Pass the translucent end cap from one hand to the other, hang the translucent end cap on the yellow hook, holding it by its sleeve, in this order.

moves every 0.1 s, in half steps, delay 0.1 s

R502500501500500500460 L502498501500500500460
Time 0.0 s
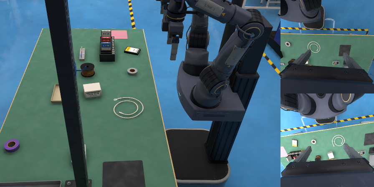C538 R535637557500600500501500400110e586607610 L536637483500600500501500400110e608610490

R496508500500498500460 L502498501498502504460
R486524497500498500460 L500500500494506506460
R474546493500496500500 L500500500490510510460
R461564488500492500460 L498498499486514513460
R453576486500490500460 L498496499482516515460
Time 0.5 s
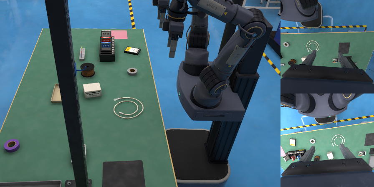C538 R530646556500600500505500400070e584607608 L536637482493600494495494400070e611610492

R445584484499490502460 L496498500480520519460
R443588483499490502460 L494498499480520519460
R443590483499490502467 L495496497479520521460
R446588482500490500500 L495496497479520521500
R446586482500490500500 L498496499480520519500
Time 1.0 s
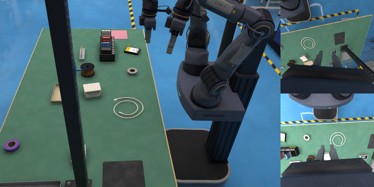C538 R515669551500600500513500401014e575610601 L534637481474594479480474406030e621612496

R444586481499490502500 L496496500480520519500
R443590483499490502500 L496496500478520520500
R445590484499490502500 L496496500479520521500
R443588483497490501500e451534457 L495496502480520519500
R443586483497490501500 L495494502480520519500
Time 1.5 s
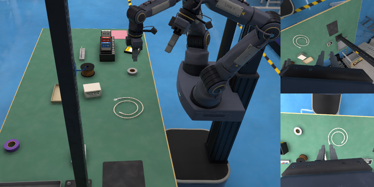C538 R500692546500600500522500403014e562617590 L532636481454584470470454417019e632615498

R443588483499490502500 L497494501479520521500
R446588482499488502500 L497494501479520521500
R446590482500488500500 L496494503479522521500
R451592485500490500500 L496494503480522519500
R458594486499492502500 L496494503480520519500
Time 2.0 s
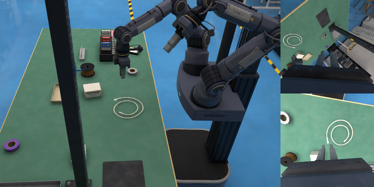C538 R486716541501600500532500405014e547631581 L531635481435568466466434433019e643621498

R471594491499494502500 L498494504481518517500
R487588495499494502500 L498494504482516515500
R498572499 L498494504486514513500
R501552503 L500494504490510510500
R503530504 L503496504493506508500
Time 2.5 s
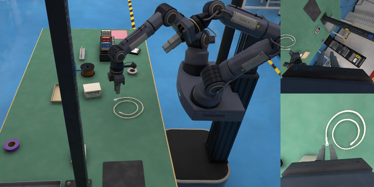C538 R482736539500600500536500407014e540641576 L529634481423554468467422447019e649626497

R504512502
hold
hold
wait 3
R503496504 L504496505
hold
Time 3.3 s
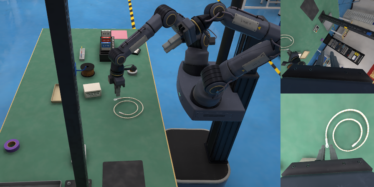C538 R482738539500600500536500407014e540641576 L529634481421553468468420449019e650627497

hold
hold
R512508507
R521520512
R529530514
R529532514
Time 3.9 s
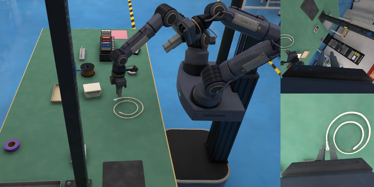C538 R485742541500600500536500407014e540640577 L530634481421553468468420449019e650627497

R520528509
R509522505
R503514504
R501506503
hold
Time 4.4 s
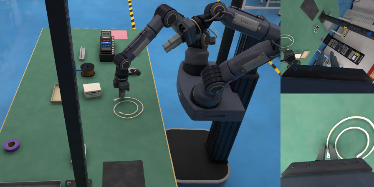C538 R488747542500600500536500407014e540641576 L530634481421553468468420449019e650627497

hold
R502498501500500500486
hold
hold
hold
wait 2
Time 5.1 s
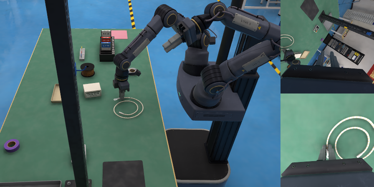C538 R488747542500600500536500407007e540641576 L530634481421553468468420449019e650627497

R502494501498498499500
R502476501496498500500 L498500504496504503500
R500454500491498500500 L494500506492508507500
R502424496485494499500 L489502508486514513500
R506406494480492496500 L486502508484516516500
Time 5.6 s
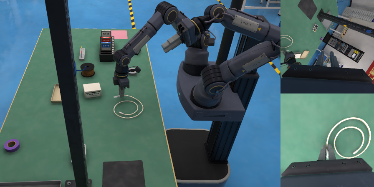C538 R488739542501600494538494408007e541636581 L528634482417547469469416455019e652628496

R508400490472490496500 L483504511480520519500
R510410485467486493500 L483502511479520521500
R511418481463486493500 L483502511479522521500
R511424481463486493500e501480560 L482504513479522521500
R511428481462486495500 L480504512479522521500
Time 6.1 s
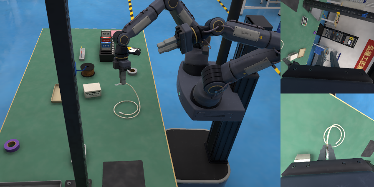C538 R490716537508594467547467418007e543627598 L523636484406527479478406475019e655633492

R512426479460484494500 L482504513479522522500
R512428479461484492500 L482504513477520521500
R512426479461486492500 L483504514477520521500
R512428479462486495500 L483504514479522521500
R511428481462486495500 L484504512479522521500
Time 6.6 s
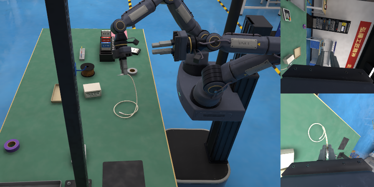C538 R492698532518577439554440441007e541626611 L517637487400506494494400497019e654632492

R512428479462484495500 L483506514479522521500
R512428479461486492500 L483506514478522520500
R512428479461486492500 L483504514479522522500
R512430479463486493500 L486504513479522522500
R512430479462484495500 L486506513479522521500
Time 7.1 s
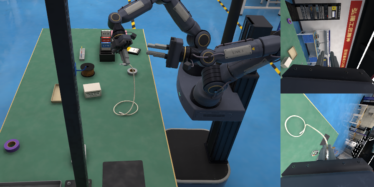C538 R494679526531552420556422471007e537630618 L513639490402489514513402516019e646626490

R512428479462484495500 L485506515479522521500
R513426480460486494500 L485506515479522521500
R513428480463486493500 L487506516479520521500
R513428480462486495500 L486506517479520521500
R512430479462486495500 L481508522479520521500
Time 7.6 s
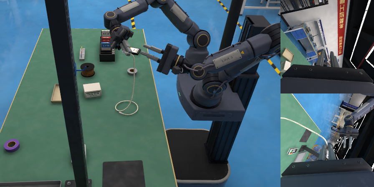C538 R497661520544521413553416506007e532636620 L508641493410476536535411529019e630618484

R510434482464486494500 L477506533480518519500
R510440485467486493500 L471506544485516515500
R509452487475490495500 L467504555491510509500
R507466492481494497500 L466504557495504504500
R506478497 L473500554
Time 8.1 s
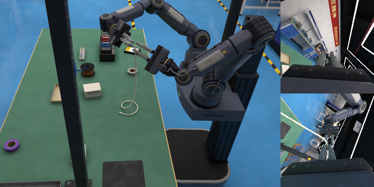C538 R499648516553497415548418532007e527642618 L500643504417472549547419534019e612613483

L481500540
L493500521
L500500509
hold
hold
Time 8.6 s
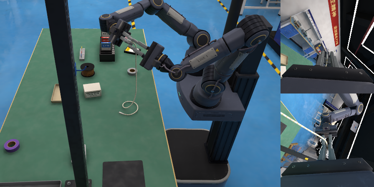C538 R499647516553496415547419534007e527643617 L497643509417472549548419534019e609613483

L502498501
L501498503
L495496513
L489494524
L488496525
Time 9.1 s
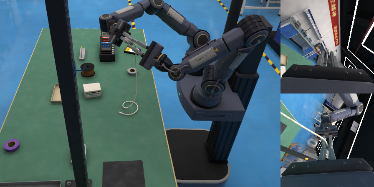C538 R499647516553496415547419534007e527643617 L496643511417472549548419534019e607612483

L491498520
L495498513
hold
hold
L504498502500500500481
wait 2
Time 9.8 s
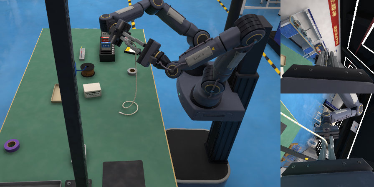C538 R499647516553496415547419534007e527643617 L494643514417472549547419534019e606612484

hold
hold
hold
R501500503500500500523
hold
hold
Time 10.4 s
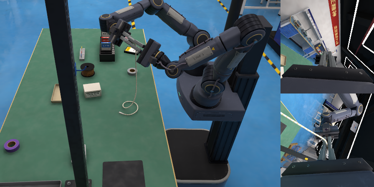C538 R499647516553496416547419534007e526643617 L494643514417472548547419534007e606612484

hold
R504498502
hold
R503498504
R494498515
R483498532 L502500501500498500500
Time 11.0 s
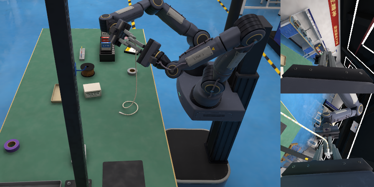C538 R499647516553496416547419534030e526643618 L494643514417472549547419534007e606612484

R471494553 L498500495496494498500
R462490568 L496500486490490492500
R458484573 L492500473484486487500
R463482564 L490502465483482481500
R471484553 L487504454481476480500
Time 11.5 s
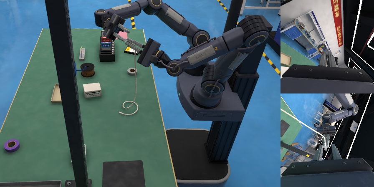C538 R490645531553496415547419534030e525646622 L493643510412481544539419543007e612614482

R482488538 L487506454479474479500
R491494520 L487506454479474477500
L487504454477474476500
L487504454479476477500
L486504456479476477500
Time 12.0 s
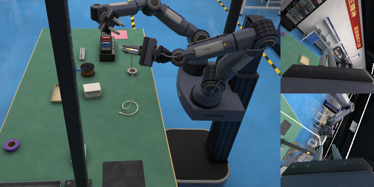C538 R486643537553496415547419534030e524647623 L488645498403506524512424564007e620616482

L485504453478474479500
L485504453478474479500
L487506454479476477500
L485504453479476477500
L487504454479474477500
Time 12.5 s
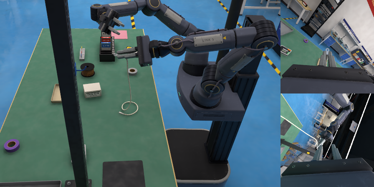C538 R486643537553496416547419534030e524647623 L484647486404527500482438577007e617616479

L485504453478474479500
L486504456478474479500
L485504453478474479500
L485502453478476479500
L487504454478476479500
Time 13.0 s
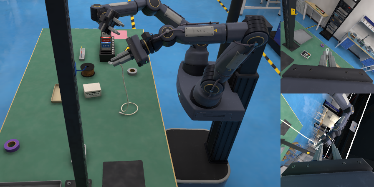C538 R486643537553496416547419534030e524647623 L479648473414543472454461579007e606612483

L486504456478476479500
L486504456478474479500
L484504455479476479500
L485504453479476479500
L485504448479476479500
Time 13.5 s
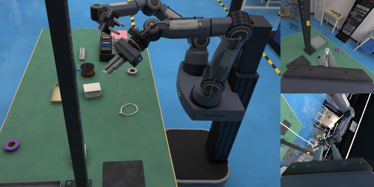C538 R486643537553496416547419534030e524647623 L475650461432550446432486572007e591611488

L483504447479476479500
L482506445480478482500
L482506442480480482500e428508527
L480506437482482483500
L478506433484482484500
